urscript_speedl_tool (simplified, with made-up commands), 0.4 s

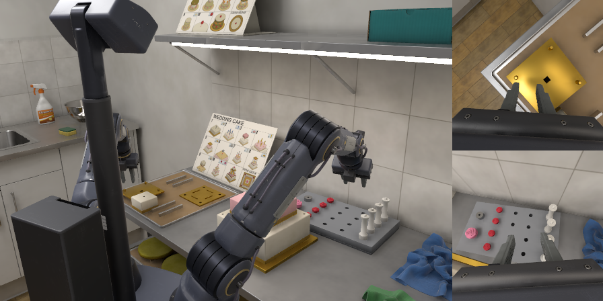R 396 539 1202, 31 77 56, 87 0 -49, 46. L -432 663 1569, 1 97 25, 100 0 -6, 30. Base. Camera 749, -1 33 94, 100 3 0

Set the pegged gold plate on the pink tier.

right: speedl(in_tool([-0.002, 0.008, 0.006, 0.00, 0.00, 0.00]), a=5)
right: rq_move(148)
left: speedl(in_tool([0.026, -0.057, 0.047, 0.00, 0.00, 0.00]), a=5)
left: rq_move(185)
set_base([0.000, 0.000, 0.000])
